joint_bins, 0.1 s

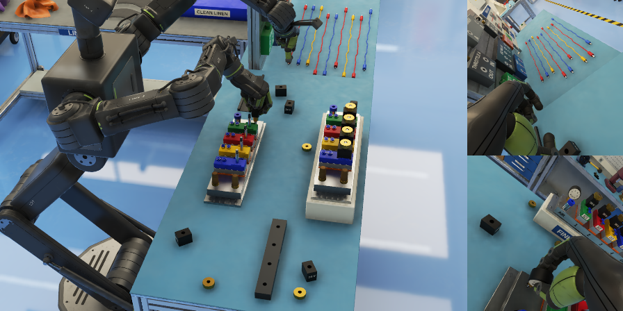R joints 107 -5 -96 93 70 -86 102, 439 139 89, -1 3 -100, 100 -4 -1, 13, tips 16 33 124, 24 61 126, 7 61 125, -10 43 56, -22 42 51. L joints 130 42 -134 90 87 -98 123, 508 389 131, 0 3 -100, -3 -100 -3, 24, tips 17 -20 106, 16 -74 107, 7 -44 74, -10 -40 66, -21 -39 60. Torso joints 335. Base. Camera 722 -1368 1122, -18 77 -62, 98 21 -3

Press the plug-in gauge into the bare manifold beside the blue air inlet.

125 129 131 128 125 125 127 0 128 128 128 128 128 128 128 128 128 128 128 128 128 128 128 128 128 128 128 128 128 128 64 128 128 128 128 128 128 128 128 128 128 128 128 128 128 128 127 128 128 128
